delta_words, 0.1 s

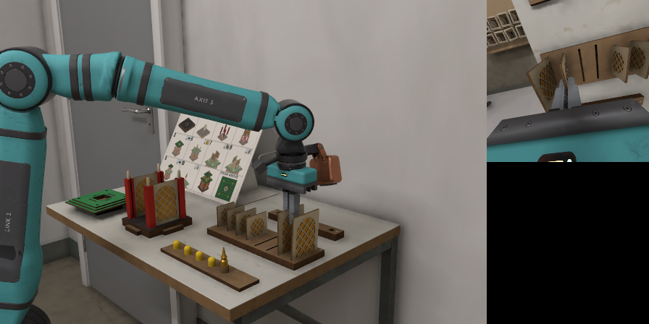R 99 410 1085, 0 100 0, -68 0 74, 3. Camera 502, -1 25 97, 100 2 0

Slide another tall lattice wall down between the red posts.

R up 7 tipaway 0 close 3
